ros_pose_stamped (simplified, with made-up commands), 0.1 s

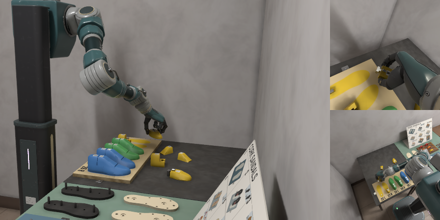R 229 -405 85, 21 14 -97, 55 -83 0, 40, tips 15 19 124, 25 71 125, 7 76 125, -10 42 56, -22 41 51. Base. Camera -1208 -785 511, 95 22 -21, 23 -97 4
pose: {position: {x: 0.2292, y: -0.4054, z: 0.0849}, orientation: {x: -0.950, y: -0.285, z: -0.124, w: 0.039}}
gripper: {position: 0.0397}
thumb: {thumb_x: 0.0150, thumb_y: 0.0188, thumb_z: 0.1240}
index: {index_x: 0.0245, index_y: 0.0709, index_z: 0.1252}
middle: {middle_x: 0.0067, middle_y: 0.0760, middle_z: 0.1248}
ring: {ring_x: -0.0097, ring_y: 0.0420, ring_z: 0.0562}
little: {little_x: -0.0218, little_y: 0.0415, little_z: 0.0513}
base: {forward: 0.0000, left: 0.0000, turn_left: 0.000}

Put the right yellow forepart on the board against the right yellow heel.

pose: {position: {x: 0.2185, y: -0.3789, z: 0.0848}, orientation: {x: -0.897, y: -0.422, z: -0.118, w: 0.057}}
gripper: {position: 0.0250}
thumb: {thumb_x: 0.0178, thumb_y: 0.0468, thumb_z: 0.1162}
index: {index_x: 0.0226, index_y: 0.0560, index_z: 0.1214}
middle: {middle_x: 0.0055, middle_y: 0.0620, middle_z: 0.1207}
ring: {ring_x: -0.0097, ring_y: 0.0422, ring_z: 0.0559}
little: {little_x: -0.0212, little_y: 0.0406, little_z: 0.0520}
